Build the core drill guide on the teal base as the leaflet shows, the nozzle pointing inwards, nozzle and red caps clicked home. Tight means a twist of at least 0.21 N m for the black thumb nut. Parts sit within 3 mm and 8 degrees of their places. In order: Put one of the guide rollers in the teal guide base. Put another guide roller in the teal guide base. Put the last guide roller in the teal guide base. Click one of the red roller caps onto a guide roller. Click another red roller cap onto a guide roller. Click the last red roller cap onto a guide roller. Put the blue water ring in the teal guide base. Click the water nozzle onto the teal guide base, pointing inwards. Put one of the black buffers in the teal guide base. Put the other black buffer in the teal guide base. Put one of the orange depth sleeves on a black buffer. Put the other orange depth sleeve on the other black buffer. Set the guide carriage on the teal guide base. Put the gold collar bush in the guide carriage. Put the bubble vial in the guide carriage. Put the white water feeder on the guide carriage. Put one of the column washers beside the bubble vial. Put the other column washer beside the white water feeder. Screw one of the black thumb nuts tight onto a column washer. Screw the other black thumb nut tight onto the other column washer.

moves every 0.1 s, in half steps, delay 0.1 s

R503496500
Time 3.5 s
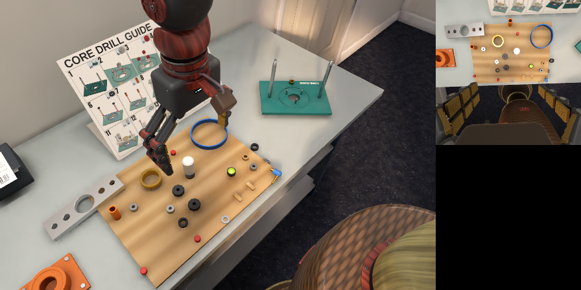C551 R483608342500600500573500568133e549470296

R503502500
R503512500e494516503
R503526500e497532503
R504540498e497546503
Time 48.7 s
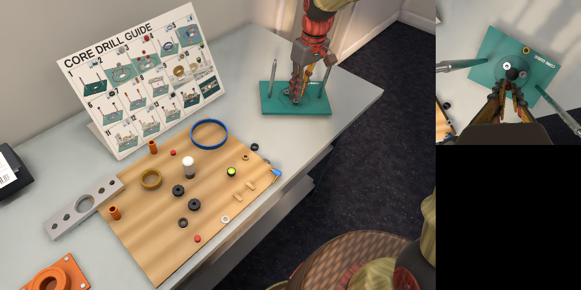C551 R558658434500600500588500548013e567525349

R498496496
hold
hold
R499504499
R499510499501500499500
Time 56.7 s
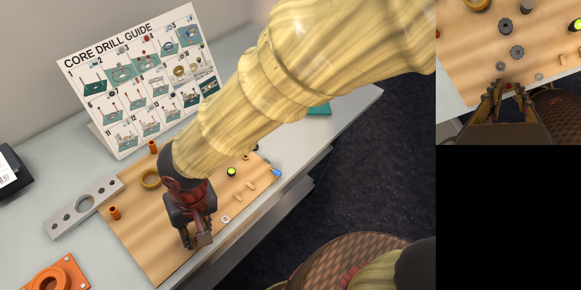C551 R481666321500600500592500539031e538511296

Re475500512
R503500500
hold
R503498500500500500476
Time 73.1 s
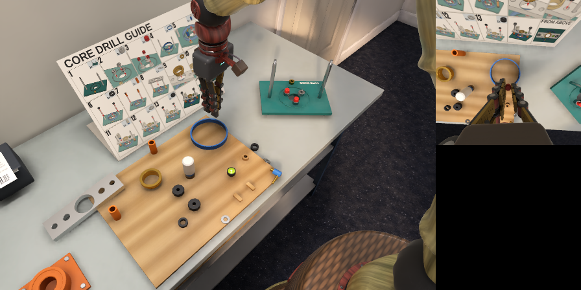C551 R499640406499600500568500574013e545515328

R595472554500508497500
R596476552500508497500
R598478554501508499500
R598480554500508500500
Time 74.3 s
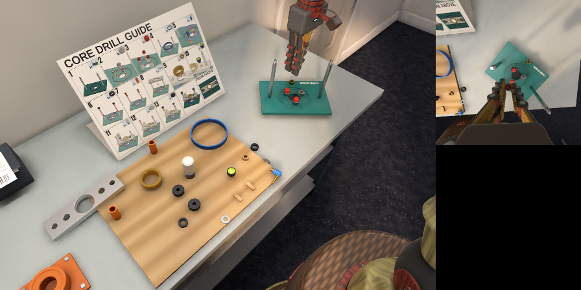C551 R556638439499600499577501563013e567522346

R546578524
R524578512503502497500
R509562503
R501542499
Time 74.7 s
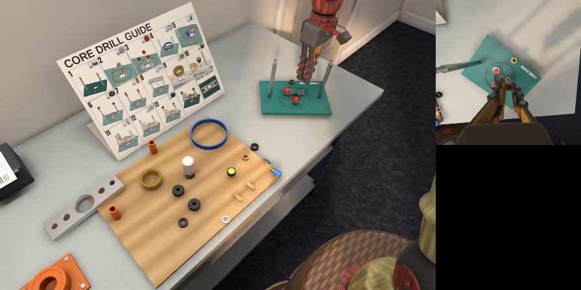C551 R565655444500600499578500562013e569529354

R498520496
hold
hold
R499496499
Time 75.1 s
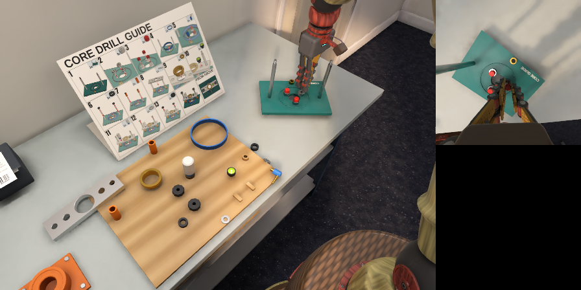C551 R565658444500600500578500562013e569530355

hold
R497496497
R496496496
hold
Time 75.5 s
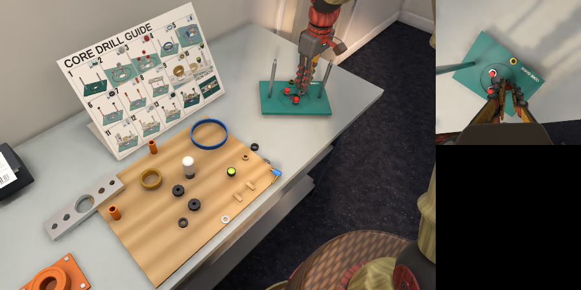C551 R564659444500600500578500562013e569530355

hold
R499496499
hold
R500498497
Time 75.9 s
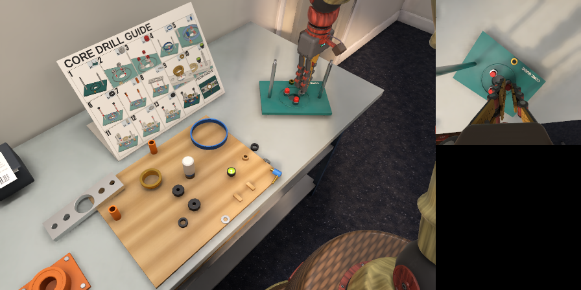C551 R564659444500600500578500562013e569531355

R500506497501500501500
R500512497
R500514497501500501500
R500512497
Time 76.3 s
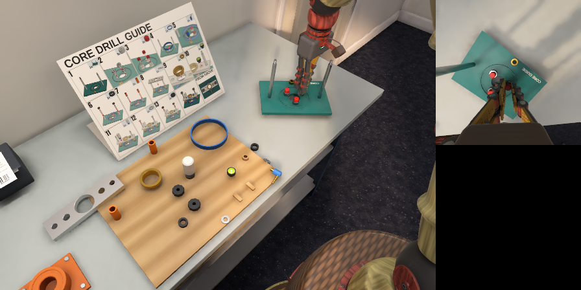C551 R564661444500600501578500562013e569531356

R500512497
R500512497
R500512497
R500514497
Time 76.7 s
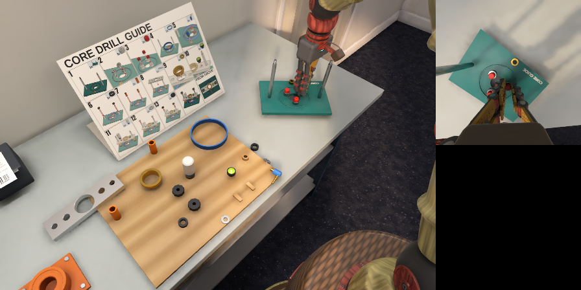C551 R564663444499600501578500562013e569532357

hold
hold
hold
R500508497
R500502497
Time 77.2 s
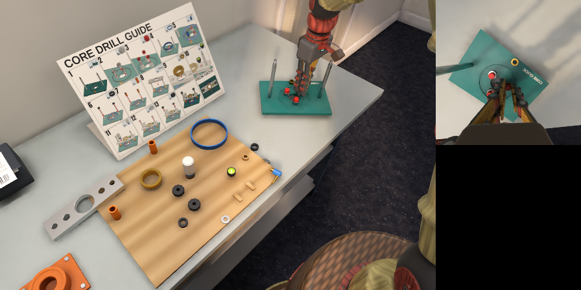C551 R564663444499600501578500562013e569533357

R500496497
R500492497
hold
R500490497
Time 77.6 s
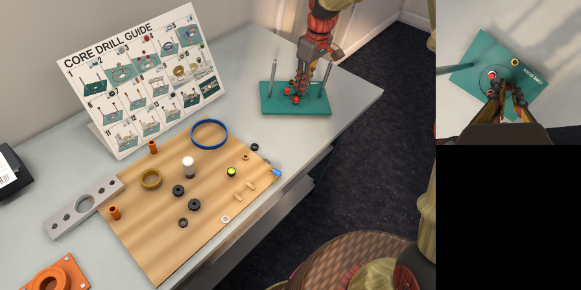C551 R564663444499600501578500562013e569532356

hold
hold
hold
R500492497
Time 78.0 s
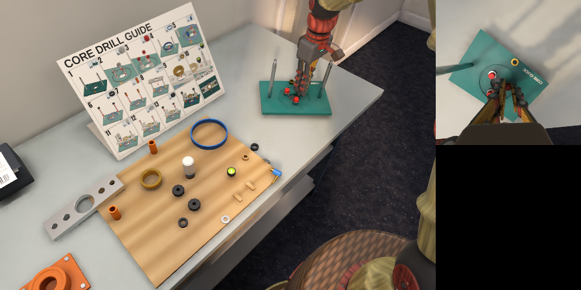C551 R564663444499600501578500562013e569532356

R500494497500500500511
hold
hold
hold
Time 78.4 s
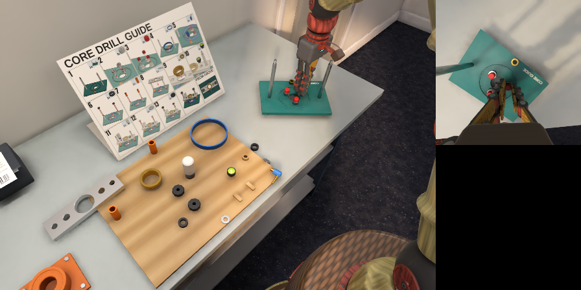C551 R564663444500600501578500562014e569532356

R500496497
hold
hold
hold
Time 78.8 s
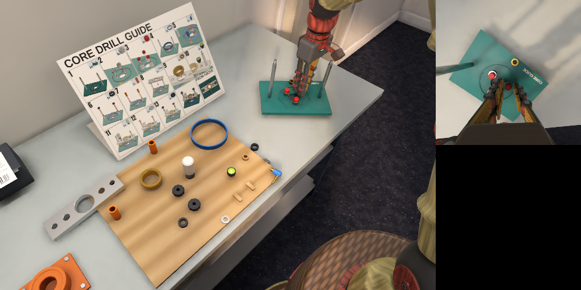C551 R564663444499600501578500562024e569532356

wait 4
R501496496
hold
hold
hold
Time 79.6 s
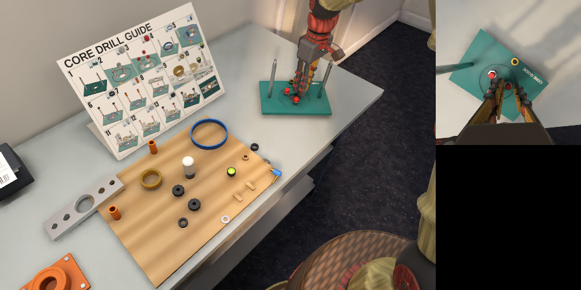C551 R564663444499600501578500562024e569532356

R500476497
R500450497
R500420497
R497402492500500500540
R486392489500506500540
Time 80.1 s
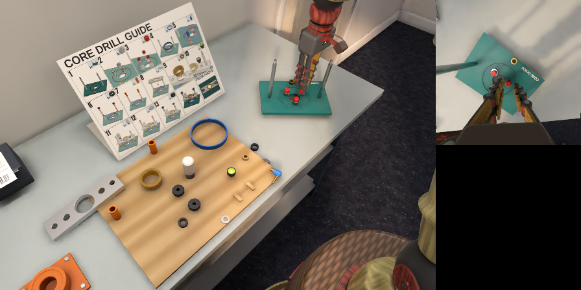C551 R564652444499600501578500562024e570526351

R471394481499510501540
R448408470499510501540
R432424461499508499540
R418444453499504499540
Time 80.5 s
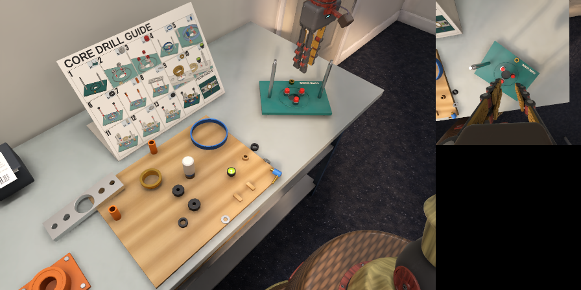C551 R555630438499600501582500557046e566518341

R409460450500502500540
R405478446499502501540
R404490445499502501540
R404502445499500501540
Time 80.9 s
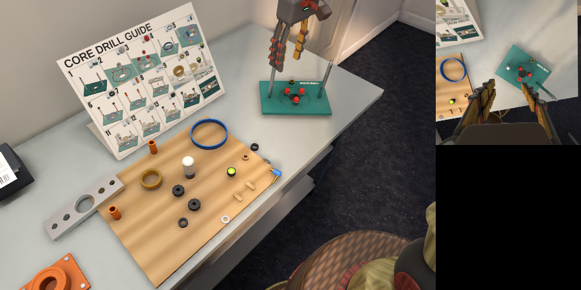C551 R535625428500600501583500556071e560514333

R404510445499500501540
R404520445499500501540
R405526446499500501540
R408534449499500501533
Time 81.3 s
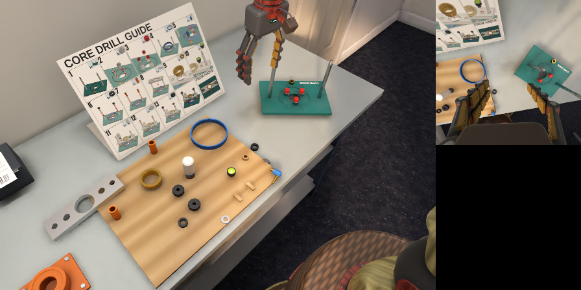C551 R515629417500600501583500556105e553513329

R411540452
R415552453
R419558454499502501500
R428570460499504501500
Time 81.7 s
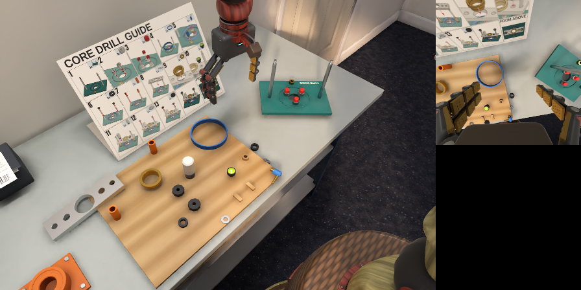C551 R498640407500600500584500555129e544516329

R437578465500504503500
R455580474
R474576484500498503500
R490560493
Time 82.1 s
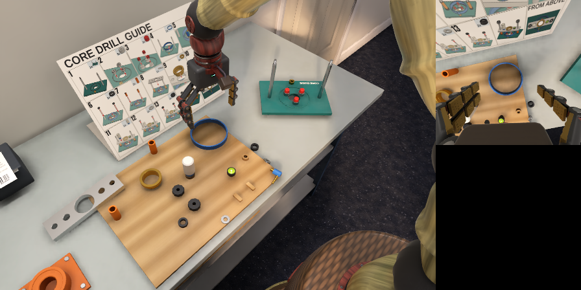C551 R487656402500600500584500554129e536522333

R499542499
R503520500
hold
hold
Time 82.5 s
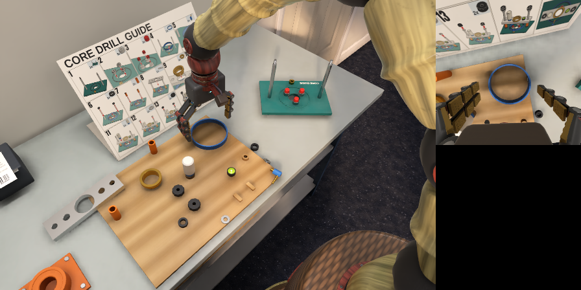C551 R487663401500600500584500554129e534525335

hold
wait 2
R501496501
R503496503
hold
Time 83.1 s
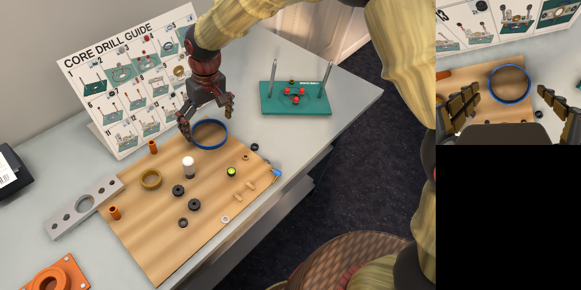C551 R487662402499600500584501554129e535525335

R503498500
hold
hold
R503512497501500499500
R504526498
